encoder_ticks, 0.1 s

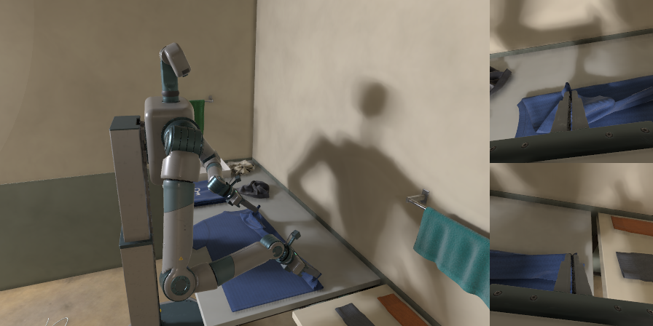R joints -13 25 -2 116 -163 51 -170, 542 -344 56, 76 6 -65, 8 -100 0, 4. L joints 33 33 -96 131 -20 -103 95, 442 126 97, 76 6 -64, 8 -100 -1, 4. Torso joints 849. Base. Camera -19 -1238 900, 27 89 -36, 96 -28 2
1897,2331,2028,3367,189,2623,112,4,2428,2424,958,3538,1823,881,3125,4,849,0,0,2048

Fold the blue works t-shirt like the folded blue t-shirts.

1866,2308,2043,3345,182,2523,89,3,2393,2420,910,3495,1713,899,3158,2,849,0,0,2048
